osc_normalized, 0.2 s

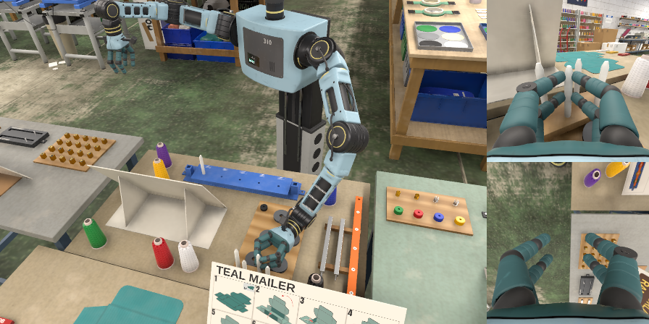R 435 -480 410, 0 0 -100, 86 51 0, 49, tips 19 -33 131, 19 33 131, -19 33 131, -19 -33 131. L 546 401 92, 100 9 0, 9 -100 0, 6, tips 19 12 129, 19 -10 131, -19 -11 130, -19 12 130. Base. Camera 939 844 968, -49 -60 -64, -74 67 -7

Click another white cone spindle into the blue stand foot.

[0.000, 0.000, 0.000, 0.000, 0.000, 0.000, 0.11, 0.000, 0.000, 0.000, 0.000, 0.000, 0.000, 0.000, 0.000, 0.000, 0.000, 0.000, 0.000, -0.005, -0.001, 0.092, 0.000, 0.000, 0.000, 1.00, 0.000, 0.000, 0.000, 0.000, 0.000, 0.000, 0.000, 0.000, 0.000, 0.000, 0.000, 0.000, 0.000, 0.000, 0.000]
